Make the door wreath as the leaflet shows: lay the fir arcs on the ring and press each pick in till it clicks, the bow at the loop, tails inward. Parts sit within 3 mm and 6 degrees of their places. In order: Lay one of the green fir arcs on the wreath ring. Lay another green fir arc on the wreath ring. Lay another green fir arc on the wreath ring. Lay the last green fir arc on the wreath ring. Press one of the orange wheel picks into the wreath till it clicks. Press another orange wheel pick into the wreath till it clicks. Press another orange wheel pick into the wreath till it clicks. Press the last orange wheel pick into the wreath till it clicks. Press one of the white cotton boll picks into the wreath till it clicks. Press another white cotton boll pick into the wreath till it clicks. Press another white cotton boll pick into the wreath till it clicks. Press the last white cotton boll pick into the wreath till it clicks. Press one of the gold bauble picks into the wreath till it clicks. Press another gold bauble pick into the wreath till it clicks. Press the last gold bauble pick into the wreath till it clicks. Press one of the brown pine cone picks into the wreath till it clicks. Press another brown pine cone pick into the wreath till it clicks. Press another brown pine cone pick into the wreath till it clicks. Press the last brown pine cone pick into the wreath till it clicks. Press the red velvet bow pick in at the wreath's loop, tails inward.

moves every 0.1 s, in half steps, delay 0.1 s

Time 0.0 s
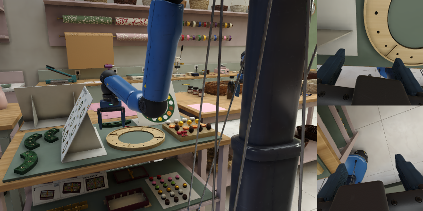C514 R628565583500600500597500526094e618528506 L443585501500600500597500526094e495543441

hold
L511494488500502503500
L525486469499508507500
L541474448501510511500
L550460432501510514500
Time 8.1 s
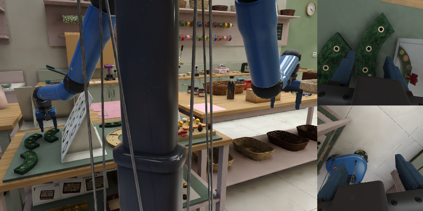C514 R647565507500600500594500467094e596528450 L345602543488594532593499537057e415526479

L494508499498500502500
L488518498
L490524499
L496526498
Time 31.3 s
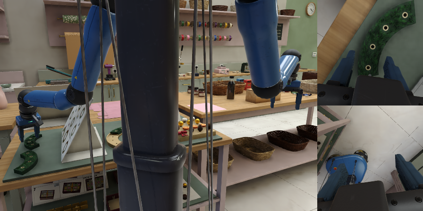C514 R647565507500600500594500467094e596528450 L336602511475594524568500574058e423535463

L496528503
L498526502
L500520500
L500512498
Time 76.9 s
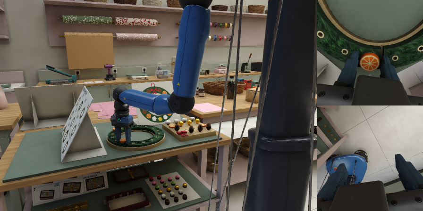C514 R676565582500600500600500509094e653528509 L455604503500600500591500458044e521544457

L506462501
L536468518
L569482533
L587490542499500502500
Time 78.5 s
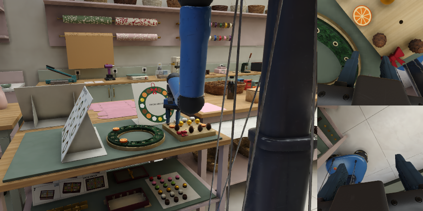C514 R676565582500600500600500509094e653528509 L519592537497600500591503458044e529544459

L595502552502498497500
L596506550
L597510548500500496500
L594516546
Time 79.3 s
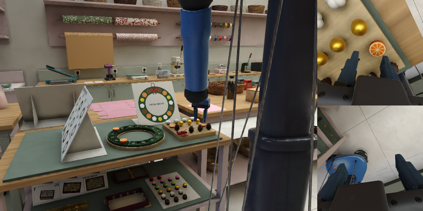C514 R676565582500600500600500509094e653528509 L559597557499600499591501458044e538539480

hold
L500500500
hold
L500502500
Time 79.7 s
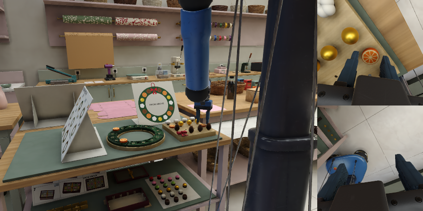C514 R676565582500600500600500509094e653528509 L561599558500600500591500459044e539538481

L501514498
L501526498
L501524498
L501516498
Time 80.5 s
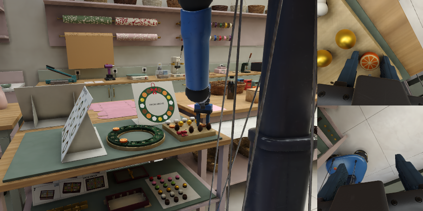C514 R676565582500600500600500509094e653528509 L562604558500600500591500458044e539538482

L500500500500500500460
L500500500500500500460
hold
hold
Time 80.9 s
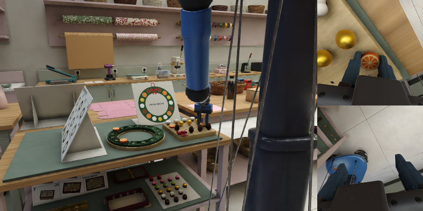C514 R676565582500600500600500509094e653528509 L562604558500600500591500458035e540538482

L500496500
L500484500
L500468500
L498454499
L495446497
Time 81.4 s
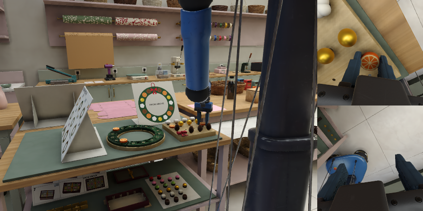C514 R676565582500600500600500509094e653528509 L562601558500600500591500458035e539538481

L476444485
L454450472
L433466461
L418480454
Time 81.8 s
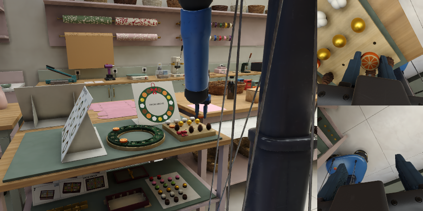C514 R676565582500600500600500509094e653528509 L555588554500600500591500458035e536541475

L414488449
L412492448
L412496448
L413498451
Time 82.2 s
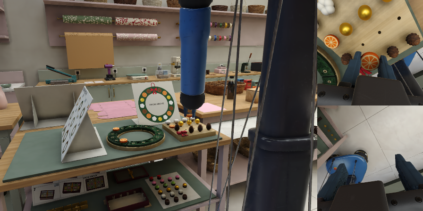C514 R676565582500600500600500509094e653528509 L538586545500600500591500458035e532543467

L413498451
L412498448
L412500448499502502500
L411502450
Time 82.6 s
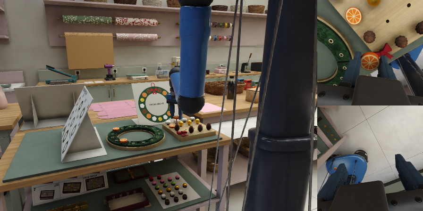C514 R676565582500600500600500509094e653528509 L517585532501600500591500458035e529544455

L413508451
L420518455
L443526470
L469530481
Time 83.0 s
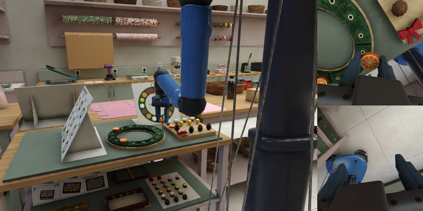C514 R676565582500600500600500509094e653528509 L499587522501600500590499457035e530544450

L486522492
hold
hold
hold
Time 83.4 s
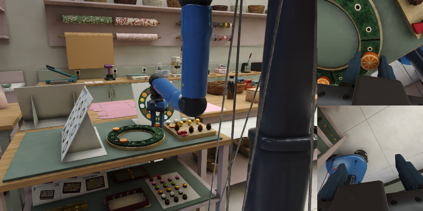C514 R676565582500600500600500509094e653528509 L497591521500600500590500457035e530544450

L499518497
L497536493501500498500
L499542494
L499538497
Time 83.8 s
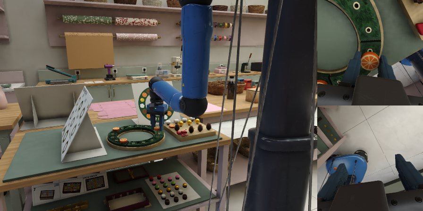C514 R676565582500600500600500509094e653528509 L496597520501600500590499457035e531544448

L501536498
L500534500
L500530500
L500524500
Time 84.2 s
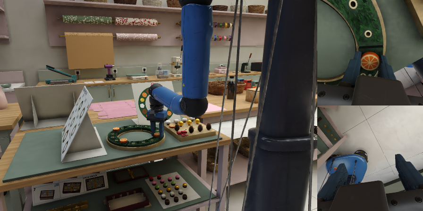C514 R676565582500600500600500509094e653528509 L496604520501600500590499457035e531544448

L501520498
L501516498500500500500
L501502498
L501488498
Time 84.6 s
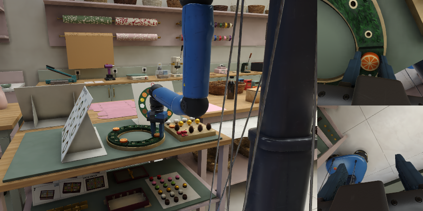C514 R677565582500600500600500509094e653528509 L496604520500600501590501457035e531544448

L501484498
hold
hold
hold
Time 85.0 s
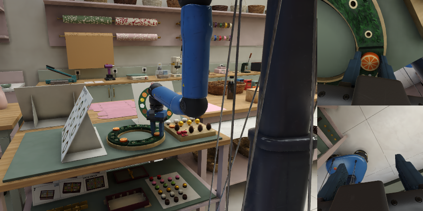C514 R676565583500600500600500509094e653528509 L496603520501600500590499457035e531545448

hold
L499504502
L500510500501500503510
L501506498500500500509
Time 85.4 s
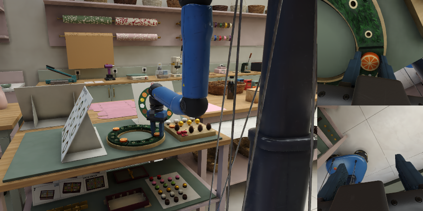C514 R676565582500600500600500509094e653528509 L496603520500600500591500457035e531544448

hold
hold
hold
hold
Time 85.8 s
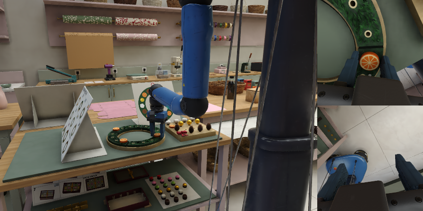C514 R676565582500600500600500509094e653528509 L496604520500600500590500457044e531544448

L500498500
L500480500
L502462504
L515466528502500501500
L528478557
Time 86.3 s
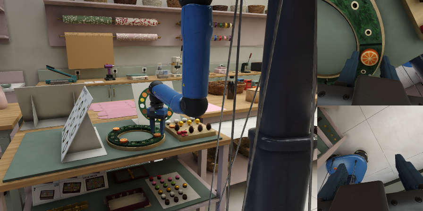C514 R676565582500600500600500509094e653528509 L497599521500600501591500458044e531544448

L534492575502500501500
L534504582502498501500
L535508585502498501500
L536506583
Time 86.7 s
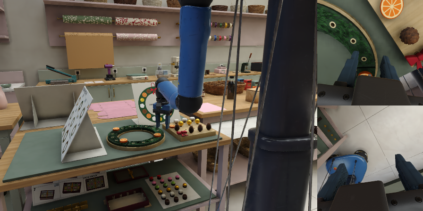C514 R676565582500600500600500509094e653528509 L505598540499600502591502458044e527544462

L543500576
L550496564498500499500
L545500542
L534506521499500497500
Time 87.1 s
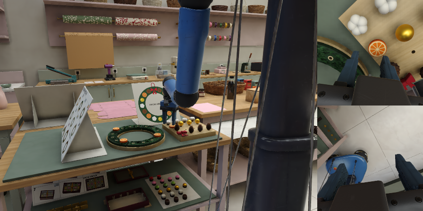C514 R676565582500600500600500509094e653528509 L515598554499600500591501458044e527541474

L518506509
hold
hold
hold
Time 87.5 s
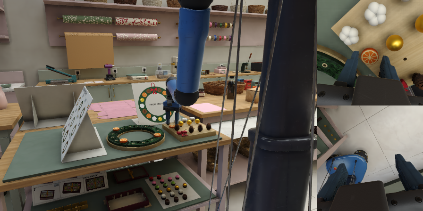C514 R676565582500600500600500509094e653528509 L517599555500600500591500458044e527541475

L499514497
L499528497498500499500
L499526497
L498514499
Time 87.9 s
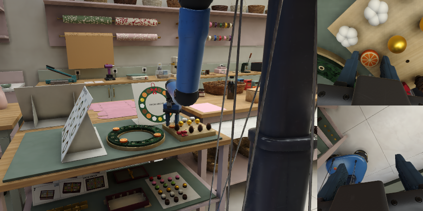C514 R676565582500600500600500509094e653528509 L517603555500600500591500458044e527541475

hold
hold
L500500500500500500460
L500500500500500500460
L500500500500500500460
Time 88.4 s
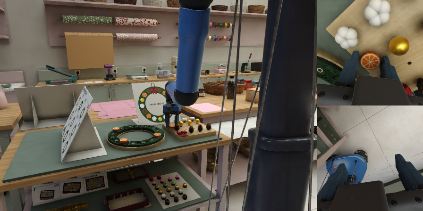C514 R676565582500600500600500509094e653528509 L517604554500600500591499458044e527541476

L500500500500500500464
L500496500
L500484500
L501468498
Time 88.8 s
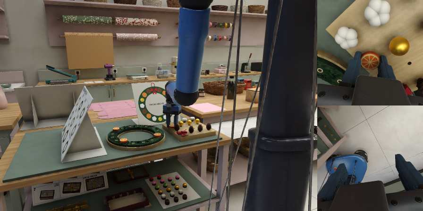C514 R676565582500600500600500509094e653528509 L517604555500600500591499458035e527541476

L501454498
L494448501
L463456507500502500500
L429470512
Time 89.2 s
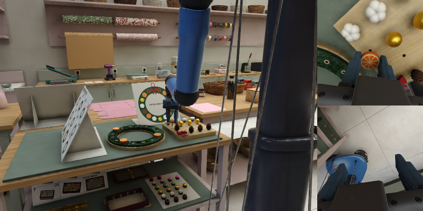C514 R676565582500600500600500509094e653528509 L516594555500600500591500458035e526540476

L405484517
L397492519
L394494519
L400492518
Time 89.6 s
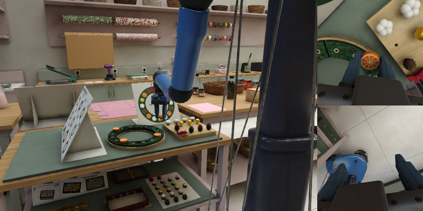C514 R676565582500600500600500509094e653528509 L498591558501600500591499457035e521538482

L423498514
L450506509
L475506503
hold
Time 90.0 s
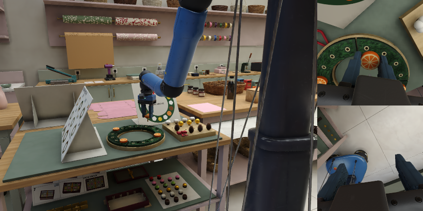C514 R676565582500600500600500509094e653528509 L480591561501600500591499458035e513534489

L500500500
hold
L500502500500502500500
L499516497
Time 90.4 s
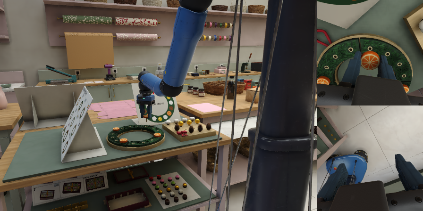C514 R676565582500600500600500509094e653528509 L480591561500600500590500457035e513534489

L499532494
L499540494
L499538497502500501500
L500536500
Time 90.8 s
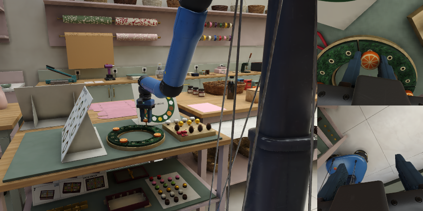C514 R676565582500600500600500509094e653528509 L479599561500600500590500457035e513534488

L500534500
L500528500
L502522501
L502520501
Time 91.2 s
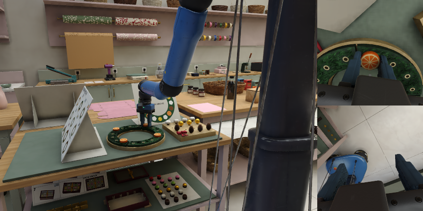C514 R676565582500600500600500509094e653528509 L479604561500600500590500457035e512533489

L500518500
L501502498
L501488498
L502486501
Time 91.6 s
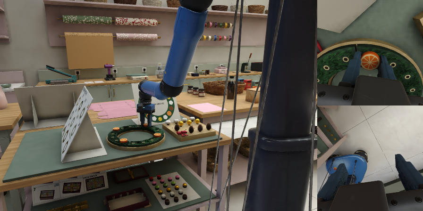C514 R676565582500600500600500509094e653528509 L479604560500600501590501457035e513534488

hold
hold
hold
L500494500
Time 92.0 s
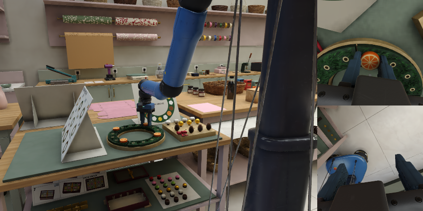C514 R676565582500600500600500509094e653528509 L479603561500600501590500457035e513534488

hold
hold
L502504501
L503508499500500500510
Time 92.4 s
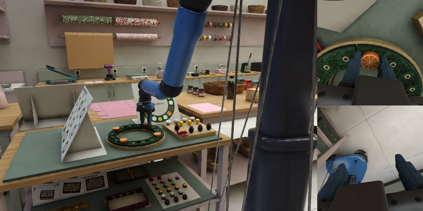C514 R676565583500600500600500509094e653528509 L479603561500600500590500457035e513534488

L501504498500500500509
hold
hold
L500498500
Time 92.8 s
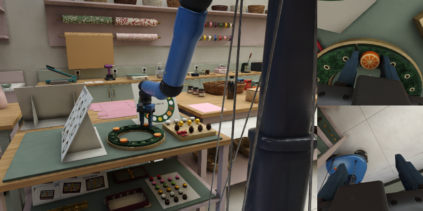C514 R676565582500600500600500509094e653528509 L480604561500600500590500457044e513534489

L500480500
L504460500500500500497
L531458507
L563464516
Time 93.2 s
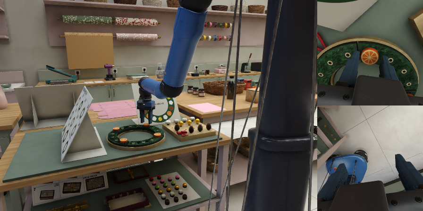C514 R676565582500600500600500509094e653528509 L482597561500600500590500457041e514535488

L587480523
L598496528
L601500530
L601496530
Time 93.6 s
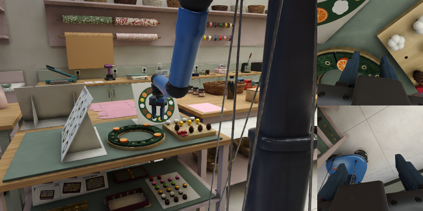C514 R676565582500600500600500509094e653528509 L500595566499600500590501457041e519535489

L601492530501498498500
L596494527
L571508518
L541520509
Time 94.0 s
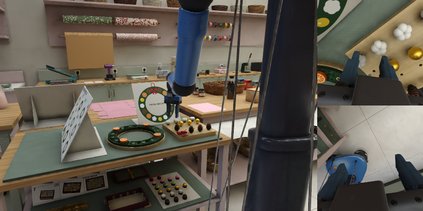C514 R676565582500600500600500509094e653528509 L521594573499600500591501458041e526534492

L518516504
hold
hold
hold
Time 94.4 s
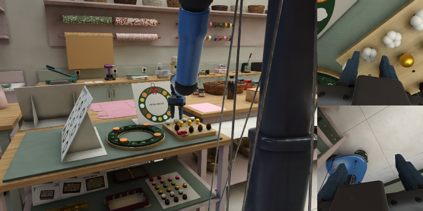C514 R676565582500600500600500509094e653528509 L525597573500600500591500458041e528533493

L498520499
L497540501498500499500
L497536501
L499520502
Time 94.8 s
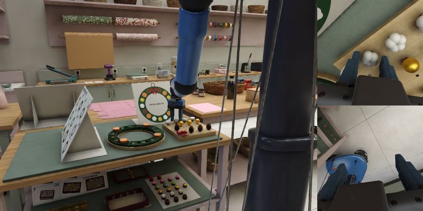C514 R676565582500600500600500509094e653528509 L524602574500600500591500458041e528533494

L500510500
hold
hold
L501498498500500500460
